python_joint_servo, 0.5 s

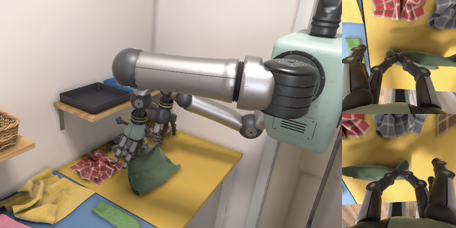R joints 23 -3 -22 91 10 -108 103, 577 -81 942, 10 0 -99, -1 -100 0, 0, tips 0 -10 146, 23 78 145, 0 6 148, -23 78 145. L joints 90 19 -112 84 -65 -4 -112, 580 94 940, 11 0 -99, 4 -100 1, 0, tips 0 8 146, 23 -77 145, 0 -7 148, -23 -87 141. Torso joints 856. Base. Camera -24 854 1549, 47 -79 -41, -84 -54 8
right.servo_j([0.398, -0.058, -0.386, 1.583, 0.183, -1.882, 1.790])
right.gripper.move(0.000)
right.move_thumb(0.000, -0.010, 0.146)
right.move_index(0.023, 0.078, 0.145)
right.move_middle(0.000, 0.006, 0.148)
right.move_ring(-0.023, 0.078, 0.145)
left.servo_j([1.564, 0.324, -1.960, 1.466, -1.132, -0.066, -1.955])
left.gripper.move(0.000)
left.move_thumb(0.000, 0.008, 0.146)
left.move_index(0.023, -0.077, 0.145)
left.move_middle(0.000, -0.007, 0.148)
left.move_ring(-0.023, -0.087, 0.141)
torso.move(0.856)
base.move(0.000, 0.000, 0.000)

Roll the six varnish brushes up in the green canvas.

right.servo_j([0.380, -0.044, -0.404, 1.651, 0.188, -1.928, 1.803])
right.move_thumb(0.000, 0.014, 0.133)
right.move_middle(0.000, -0.029, 0.125)
left.servo_j([1.584, 0.354, -1.947, 1.542, -1.156, -0.079, -1.915])
left.move_thumb(0.000, -0.016, 0.133)
left.move_middle(0.000, 0.029, 0.125)
left.move_ring(-0.023, -0.089, 0.141)
